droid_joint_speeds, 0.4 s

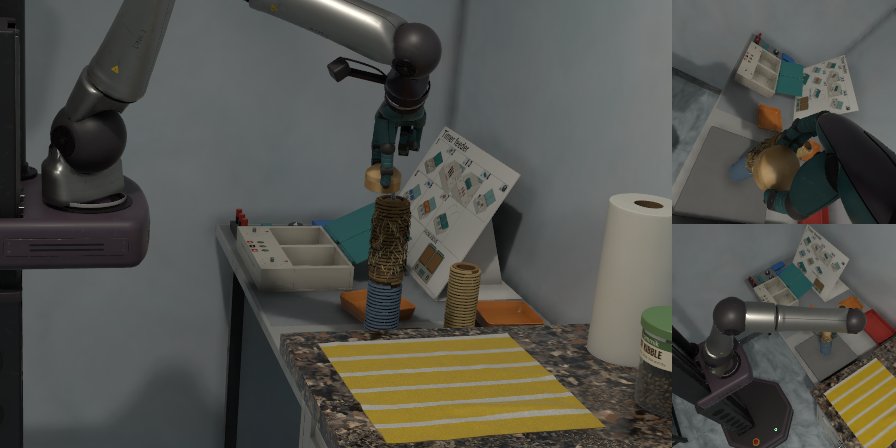R joints 48 31 23 80 25 82 -109, 495 -155 364, -1 0 -100, 23 97 0, 48, tips 14 15 124, 24 78 125, 7 78 125, -10 43 56, -22 42 51. Torso joints 724. Base. Camera -32 -1716 788, 27 92 -30, 96 -26 8

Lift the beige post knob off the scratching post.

[0.05, -0.43, -0.24, 0.89, 0.52, -1.34, 0.84, 0.66, 0.000, 0.000, 0.000, 0.000, 0.000, 0.000, 0.000, 0.000, 0.000, 0.000, 0.000, 0.000, 0.000, 0.000, 0.000, 0.000, 0.000, 0.000, 0.000]
